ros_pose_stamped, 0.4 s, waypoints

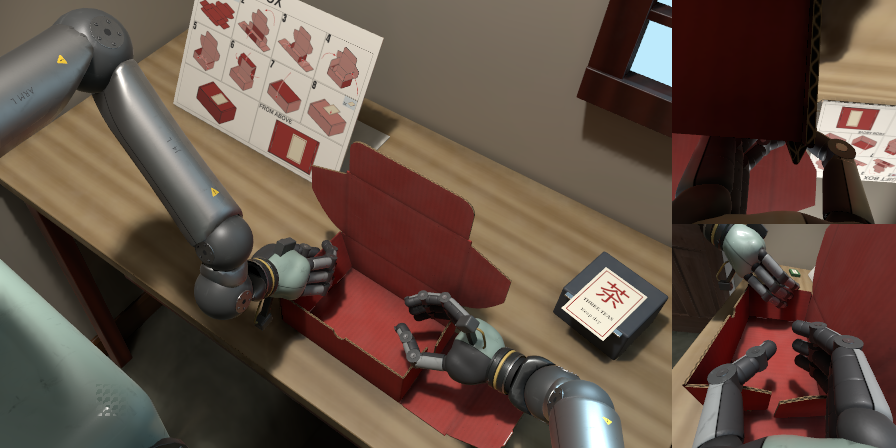R 544 -80 85, 1 97 -25, 97 5 22, 18, tips 0 -18 144, 23 18 147, 0 17 146, -23 19 146. L 550 108 77, 83 2 -56, -3 100 -1, 4, tips 0 11 142, 23 -18 147, 0 -11 144, -23 -3 142. Base. Camera 66 -349 990, 47 41 -78, 65 -76 -1
right_pose: {position: {x: 0.5444, y: -0.0804, z: 0.0849}, orientation: {x: -0.494, y: -0.619, z: -0.481, w: 0.376}}
right_gripper: {position: 0.0175}
right_thumb: {thumb_x: 0.0000, thumb_y: -0.0179, thumb_z: 0.1444}
right_index: {index_x: 0.0230, index_y: 0.0181, index_z: 0.1468}
right_middle: {middle_x: 0.0000, middle_y: 0.0173, middle_z: 0.1463}
right_ring: {ring_x: -0.0230, ring_y: 0.0193, ring_z: 0.1464}
left_pose: {position: {x: 0.5497, y: 0.1085, z: 0.0774}, orientation: {x: -0.017, y: 0.883, z: 0.003, w: 0.469}}
left_gripper: {position: 0.0043}
left_thumb: {thumb_x: 0.0000, thumb_y: 0.0109, thumb_z: 0.1424}
left_index: {index_x: 0.0230, index_y: -0.0179, index_z: 0.1466}
left_middle: {middle_x: 0.0000, middle_y: -0.0111, middle_z: 0.1445}
left_ring: {ring_x: -0.0230, ring_y: -0.0031, ring_z: 0.1420}
base: {forward: 0.0000, left: 0.0000, turn_left: 0.000}

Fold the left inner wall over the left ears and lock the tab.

right_pose: {position: {x: 0.5413, y: -0.0813, z: 0.0765}, orientation: {x: -0.496, y: -0.613, z: -0.482, w: 0.382}}
right_gripper: {position: 0.0185}
right_thumb: {thumb_x: 0.0000, thumb_y: -0.0189, thumb_z: 0.1447}
right_index: {index_x: 0.0230, index_y: 0.0180, index_z: 0.1469}
right_middle: {middle_x: 0.0000, middle_y: 0.0170, middle_z: 0.1464}
right_ring: {ring_x: -0.0230, ring_y: 0.0168, ring_z: 0.1461}
left_pose: {position: {x: 0.5495, y: 0.1072, z: 0.0557}, orientation: {x: -0.012, y: 0.888, z: 0.008, w: 0.460}}
left_gripper: {position: 0.0000}
left_thumb: {thumb_x: 0.0000, thumb_y: -0.0068, thumb_z: 0.1338}
left_index: {index_x: 0.0230, index_y: -0.0019, index_z: 0.1418}
left_middle: {middle_x: 0.0000, middle_y: -0.0025, middle_z: 0.1416}
left_ring: {ring_x: -0.0230, ring_y: -0.0030, ring_z: 0.1418}
base: {forward: 0.0000, left: -0.0001, turn_left: 0.000}
